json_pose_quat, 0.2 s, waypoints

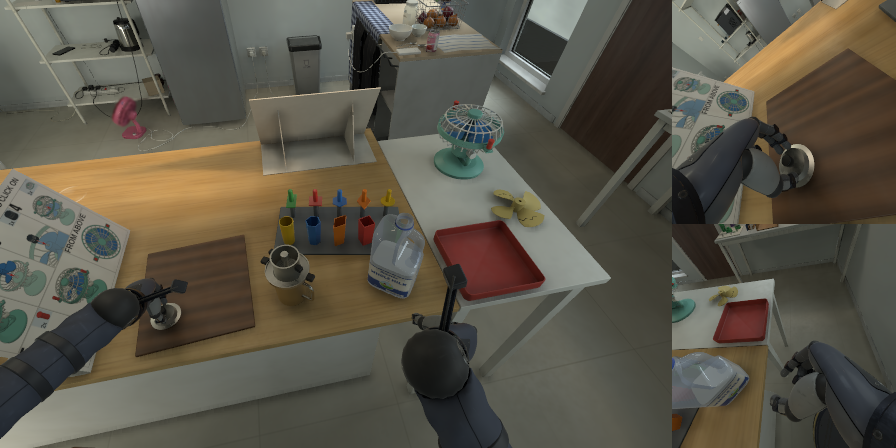R 419 -105 1068, 59 35 -73, 12 -93 -35, 18, tips 15 24 124, 15 70 126, 6 44 74, -10 40 66, -21 39 59. L 420 484 909, 0 0 -100, -80 -59 0, 35, tips 15 -22 125, 24 -72 126, 6 -72 126, -10 -40 66, -22 -39 59. Base. Head 10 48. Camera 128 14 1621, 66 12 -74, 17 -99 0
{"right": {"position": [0.419, -0.105, 1.068], "rotation": [0.186, -0.930, 0.000, -0.318], "gripper": 0.018, "thumb": [0.015, 0.024, 0.124], "index": [0.015, 0.070, 0.126], "middle": [0.006, 0.044, 0.074], "ring": [-0.010, 0.040, 0.066], "little": [-0.021, 0.039, 0.059]}, "left": {"position": [0.420, 0.484, 0.909], "rotation": [0.001, -0.893, 0.450, 0.001], "gripper": 0.035, "thumb": [0.015, -0.022, 0.125], "index": [0.024, -0.072, 0.126], "middle": [0.006, -0.072, 0.126], "ring": [-0.010, -0.040, 0.066], "little": [-0.022, -0.039, 0.059]}, "base": [0.000, 0.000, 0.000], "head": [0.173, 0.837]}

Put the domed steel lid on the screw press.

{"right": {"gripper": 0.017, "thumb": [0.015, 0.023, 0.124], "index": [0.015, 0.069, 0.126], "little": [-0.022, 0.039, 0.059]}, "left": {"position": [0.420, 0.485, 0.909], "thumb": [0.015, -0.021, 0.125], "little": [-0.021, -0.039, 0.060]}, "head": [0.172, 0.838]}
